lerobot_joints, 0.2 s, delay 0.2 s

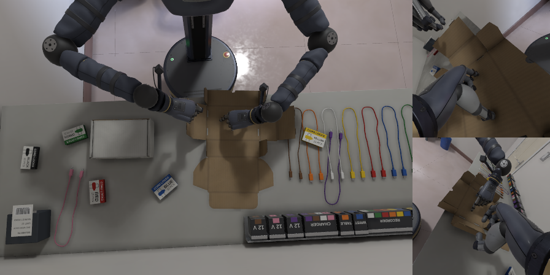R joints 77 47 -81 107 96 -54 -23, 489 -79 931, 2 6 -100, 21 98 6, 17, tips 17 24 107, 17 68 108, 6 44 68, -10 41 60, -22 40 55. L joints 60 39 -73 87 98 -65 -59, 512 113 812, 0 1 -100, 10 100 1, 71, tips 15 11 122, 15 -107 123, 7 -43 74, -10 -40 66, -21 -39 59. Torso joints 663. Base. Camera 712 -42 1778, -14 2 -99, 9 100 1
{"right_j1.pos": 76.8, "right_j2.pos": 46.8, "right_j3.pos": -81.1, "right_j4.pos": 107.1, "right_j5.pos": 95.7, "right_j6.pos": -53.6, "right_j7.pos": -23.0, "right_grip.pos": 18, "right_thumb_x.pos": 16.7, "right_thumb_y.pos": 23.9, "right_thumb_z.pos": 107.3, "right_index_x.pos": 17.1, "right_index_y.pos": 67.5, "right_index_z.pos": 107.9, "right_middle_x.pos": 6.4, "right_middle_y.pos": 44.0, "right_middle_z.pos": 68.0, "right_ring_x.pos": -10.0, "right_ring_y.pos": 40.5, "right_ring_z.pos": 60.0, "right_little_x.pos": -21.7, "right_little_y.pos": 40.5, "right_little_z.pos": 54.7, "left_j1.pos": 60.4, "left_j2.pos": 39.2, "left_j3.pos": -73.0, "left_j4.pos": 86.7, "left_j5.pos": 97.9, "left_j6.pos": -64.7, "left_j7.pos": -58.6, "left_grip.pos": 74, "left_thumb_x.pos": 15.1, "left_thumb_y.pos": 10.9, "left_thumb_z.pos": 122.3, "left_index_x.pos": 15.0, "left_index_y.pos": -107.2, "left_index_z.pos": 123.0, "left_middle_x.pos": 6.6, "left_middle_y.pos": -43.3, "left_middle_z.pos": 74.5, "left_ring_x.pos": -9.8, "left_ring_y.pos": -40.1, "left_ring_z.pos": 66.0, "left_little_x.pos": -21.4, "left_little_y.pos": -39.2, "left_little_z.pos": 59.4, "t1.pos": 662.9, "forward.pos": 0.0, "left.pos": 0.0, "turn_left.pos": 0.0}

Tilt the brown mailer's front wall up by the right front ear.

{"right_j1.pos": 74.2, "right_j2.pos": 46.6, "right_j3.pos": -85.4, "right_j4.pos": 124.5, "right_j5.pos": 68.1, "right_j6.pos": -49.5, "right_j7.pos": -4.9, "right_grip.pos": 19, "right_thumb_x.pos": 16.7, "right_thumb_y.pos": 23.7, "right_thumb_z.pos": 106.8, "right_index_x.pos": 16.8, "right_index_y.pos": 70.4, "right_index_z.pos": 107.9, "right_middle_x.pos": 6.4, "right_middle_y.pos": 43.5, "right_middle_z.pos": 73.4, "right_ring_x.pos": -10.0, "right_ring_y.pos": 40.3, "right_ring_z.pos": 63.2, "right_little_x.pos": -21.2, "right_little_y.pos": 39.5, "right_little_z.pos": 58.0, "left_j1.pos": 59.9, "left_j2.pos": 38.7, "left_j3.pos": -73.3, "left_j4.pos": 85.8, "left_j5.pos": 97.7, "left_j6.pos": -64.4, "left_j7.pos": -59.3, "left_grip.pos": 58, "left_thumb_x.pos": 15.1, "left_thumb_y.pos": 6.7, "left_thumb_z.pos": 123.4, "left_index_x.pos": 15.0, "left_index_y.pos": -109.2, "left_index_z.pos": 121.3, "left_middle_x.pos": 6.6, "left_middle_y.pos": -43.2, "left_middle_z.pos": 74.5, "left_ring_x.pos": -10.0, "left_ring_y.pos": -40.0, "left_ring_z.pos": 65.6, "left_little_x.pos": -20.7, "left_little_y.pos": -38.6, "left_little_z.pos": 58.8, "t1.pos": 662.4, "forward.pos": 0.0, "left.pos": 0.0, "turn_left.pos": 0.0}
